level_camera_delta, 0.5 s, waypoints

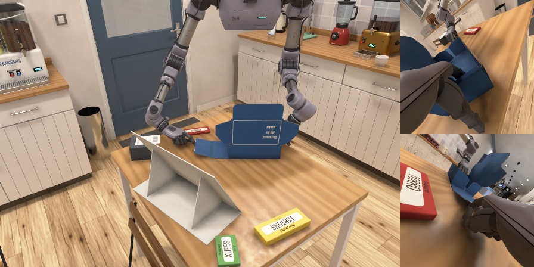R -112 823 1253, 34 92 -18, 81 -38 -45, 0, tips 33 78 94, 26 110 121, 5 40 64, -11 37 58, -27 36 55. L 346 781 1194, -2 100 0, 100 2 -5, 96, tips 15 12 123, 26 -105 124, 5 -106 125, -16 -106 122, -40 -102 103. Base. Camera 810, -2 51 86, 100 4 0

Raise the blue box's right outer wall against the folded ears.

R500500500i500500500m500500500r500500500l500500501 L500518500500500500500t500500500i500500500m500501500r500501500l500500500 B500500500
